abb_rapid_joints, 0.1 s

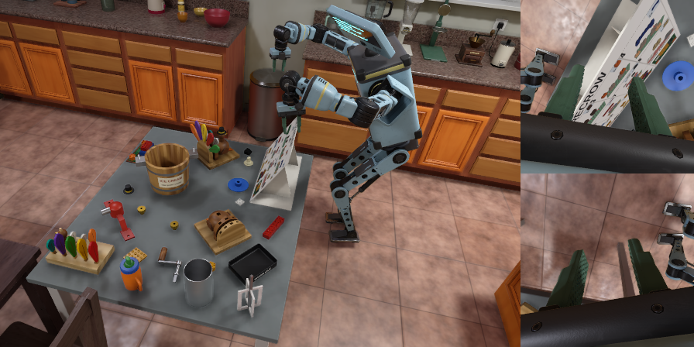R joints 123 44 -86 91 96 -100 120, 541 -257 282, 0 -1 -100, -95 -31 0, 44. L joints 143 61 -104 80 97 -113 -65, 488 487 347, -15 13 -98, 98 15 -13, 48. Torso joints 423. Base. Camera 621 1846 1202, -1 -78 -63, -100 -4 7
T_ROB_R: MoveAbsJ [123.2,43.7,-86.0,91.1,96.1,-100.0,120.2], vmax, fine, tool0;
T_ROB_R: g_MoveTo 43.7;
T_ROB_L: MoveAbsJ [143.0,61.0,-104.2,80.1,97.1,-113.1,-64.6], vmax, fine, tool0;
T_ROB_L: g_MoveTo 47.6;
Set_torso [423.2];
Set_base [0.0,0.0,0.0];

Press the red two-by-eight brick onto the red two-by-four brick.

T_ROB_R: MoveAbsJ [123.2,43.7,-86.1,90.9,96.1,-100.0,120.1], vmax, fine, tool0;
T_ROB_L: MoveAbsJ [142.9,60.9,-104.3,80.0,97.1,-113.1,-64.6], vmax, fine, tool0;
Set_base [-8.9,35.2,-1.7];
